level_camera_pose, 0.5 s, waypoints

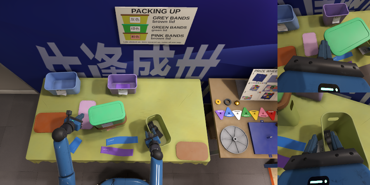R 83 1349 246, -13 63 76, 90 -24 36, 45. L -361 1152 310, 25 72 65, 93 0 -36, 0. Base. Camera 2247, 0 93 38, 100 0 0
R521837311487563576590476536045 L410788327525572565593500464000 B500500500

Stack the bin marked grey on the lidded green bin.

R521839311487563576590476536037
